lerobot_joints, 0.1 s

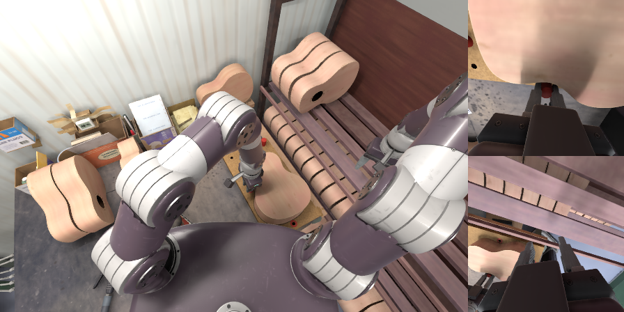R joints 40 24 22 101 1 33 -9, 353 -433 1020, 1 1 -100, -53 -85 -1, 50. L joints -39 41 34 90 0 16 -26, 349 -48 873, 0 0 -100, -91 -41 0, 20. Torso joints 796. Base. Camera 10 -1 1657, 52 1 -86, 2 -100 0
{"right_j1.pos": 40.1, "right_j2.pos": 23.8, "right_j3.pos": 21.6, "right_j4.pos": 101.4, "right_j5.pos": 1.1, "right_j6.pos": 33.0, "right_j7.pos": -8.8, "right_grip.pos": 53, "left_j1.pos": -39.3, "left_j2.pos": 40.9, "left_j3.pos": 33.7, "left_j4.pos": 89.8, "left_j5.pos": 0.0, "left_j6.pos": 15.8, "left_j7.pos": -26.4, "left_grip.pos": 22, "t1.pos": 796.1, "forward.pos": 0.0, "left.pos": 0.0, "turn_left.pos": 0.0}

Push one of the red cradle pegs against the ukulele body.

{"right_j1.pos": 40.1, "right_j2.pos": 23.7, "right_j3.pos": 21.6, "right_j4.pos": 101.4, "right_j5.pos": 1.1, "right_j6.pos": 33.0, "right_j7.pos": -8.8, "right_grip.pos": 53, "left_j1.pos": -39.7, "left_j2.pos": 43.4, "left_j3.pos": 33.7, "left_j4.pos": 87.8, "left_j5.pos": 0.0, "left_j6.pos": 15.0, "left_j7.pos": -26.0, "left_grip.pos": 0, "t1.pos": 796.2, "forward.pos": 0.0, "left.pos": -0.1, "turn_left.pos": 0.0}
